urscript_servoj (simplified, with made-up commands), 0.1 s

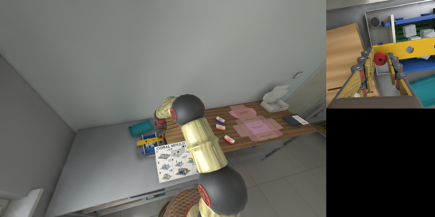R joints -15 21 35 86 0 37 -166, 593 147 986, 0 0 -100, -1 100 0, 25. Torso joints 338. Base. Camera 61 185 1834, 71 -8 -70, -10 -99 0
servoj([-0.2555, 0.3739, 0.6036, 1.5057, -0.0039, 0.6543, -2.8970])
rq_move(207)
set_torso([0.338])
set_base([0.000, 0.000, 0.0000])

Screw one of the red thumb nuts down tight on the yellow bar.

servoj([-0.2548, 0.3839, 0.6072, 1.5009, -0.0038, 0.6454, -2.8978])
rq_move(224)
set_base([0.000, 0.000, 0.0002])
